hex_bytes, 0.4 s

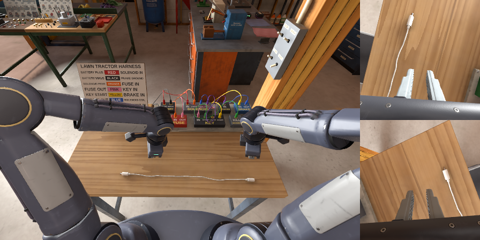R 293 574 323, 28 96 4, -29 13 -95, 22. L -119 573 327, -27 96 7, -17 -12 98, 22. Base. Head 0 49. Camera 692, 0 75 66, 100 0 0

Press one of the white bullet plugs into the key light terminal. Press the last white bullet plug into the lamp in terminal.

793AD88DC7B4A0A579CC0B3F6BAA23843A0DA85CC0800800800800800
